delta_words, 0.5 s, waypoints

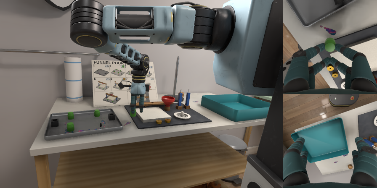R 573 49 847, 0 100 0, -100 0 -3, 112, tips 19 -66 131, 19 66 131, -19 66 131, -19 -66 131. L -4 266 701, 1 100 0, 5 0 100, 18, tips 18 17 130, 19 -17 130, -19 -4 126, -19 6 127. Base. Camera 338, 1 26 97, 100 -6 0

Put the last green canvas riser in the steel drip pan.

R right 0 L left 111 down 2 near 37 ccw 21 tipleft 1 close 15t500480491i500533481m500521487r500479487 B500500500
